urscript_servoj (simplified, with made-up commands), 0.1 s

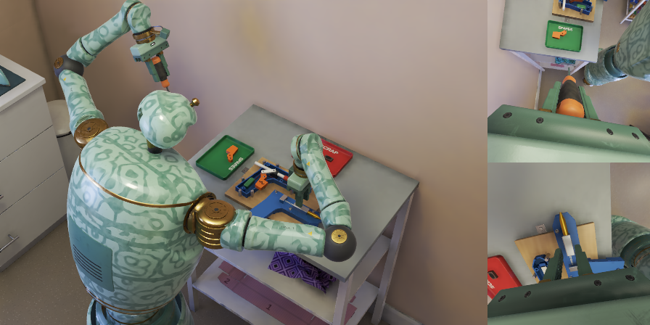R joints 104 65 -71 125 -130 130 99, 456 -283 84, 0 0 -100, -100 -9 0, 24. L joints 123 69 -65 106 -103 135 92, 448 293 256, 0 -43 -90, -100 0 0, 31. Torso joints 149. Base. Camera -623 -1019 1514, 53 48 -70, 67 -75 0
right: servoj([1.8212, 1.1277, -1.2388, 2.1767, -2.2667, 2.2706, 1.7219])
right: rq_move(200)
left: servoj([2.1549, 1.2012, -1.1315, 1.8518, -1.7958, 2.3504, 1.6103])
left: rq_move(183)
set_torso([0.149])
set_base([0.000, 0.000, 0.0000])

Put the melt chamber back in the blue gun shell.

right: servoj([1.7846, 1.1316, -1.2415, 2.1830, -2.2765, 2.2356, 1.7393])
left: rq_move(255)
set_base([0.000, 0.000, -0.0003])
